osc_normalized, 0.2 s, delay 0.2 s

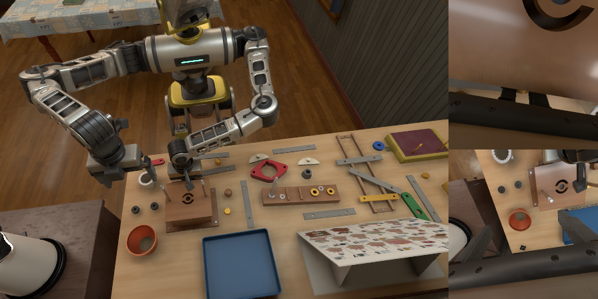R 501 -203 270, 0 0 -100, 0 100 0, 110. L 404 -78 26, -1 0 -100, -5 -100 0, 18. Base. Camera 838 21 827, -57 5 -82, 15 99 -4

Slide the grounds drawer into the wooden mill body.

[0.000, 0.000, 0.000, 0.000, 0.000, 0.000, -1.00, 0.000, 0.000, 0.000, 0.000, 0.000, 0.000, 1.00, 0.000, 0.000, 0.000]
